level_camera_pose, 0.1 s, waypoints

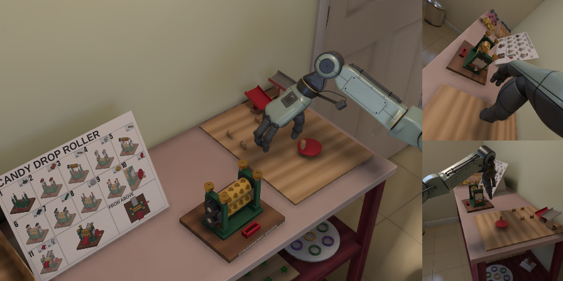R 194 1198 1383, -8 99 15, -89 -1 -45, 81, tips 20 6 149, 31 106 150, 8 107 150, -13 49 80. Base. Camera 1358, 0 66 75, 100 0 0
R548799596492599515411499455081t500500500i500500500m500500500r500500500 B500500500

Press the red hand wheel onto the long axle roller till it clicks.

R555804602488598514423500436081 B500500501
